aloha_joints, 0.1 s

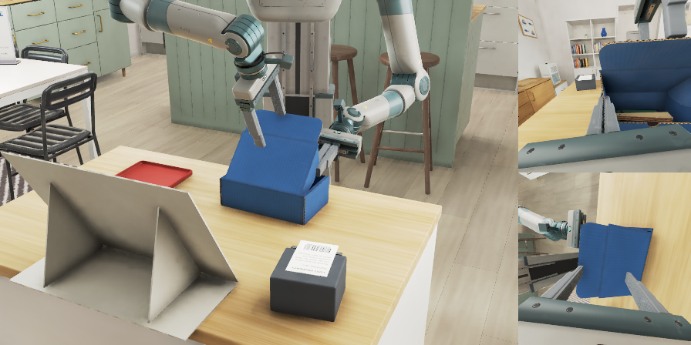R joints 78 18 -94 85 106 -83 -5, 530 -9 203, -41 15 -90, 84 -32 -44, 101. L joints -13 18 -30 110 -56 -20 71, 537 105 98, 95 -27 -15, -25 -96 10, 2. Torso joints 883. Base. Camera 1872 182 674, -90 -15 -40, -15 99 -2
[-0.226, 0.312, -0.523, 1.926, -0.979, -0.343, 1.245, 0.02, 1.369, 0.322, -1.640, 1.486, 1.847, -1.452, -0.081, 0.79, 0.883, 0.000, 0.000, 0.000]

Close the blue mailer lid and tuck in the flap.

[-0.232, 0.301, -0.511, 1.922, -0.995, -0.329, 1.254, 0.00, 1.370, 0.308, -1.649, 1.472, 1.842, -1.439, -0.090, 0.79, 0.884, 0.000, 0.000, 0.000]
